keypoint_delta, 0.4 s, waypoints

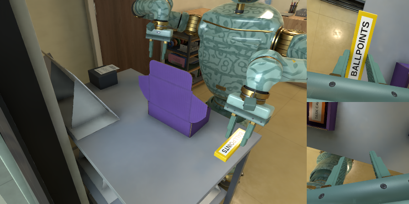R 18 339 902, -10 99 -11, -95 -6 30, 49. L 242 411 431, -18 96 -19, -71 0 71, 35. Base. Camera 534, 0 55 83, 100 0 0

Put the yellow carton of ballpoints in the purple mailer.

R499501500500499500500499500 L533500615506499529467500513 B500500500
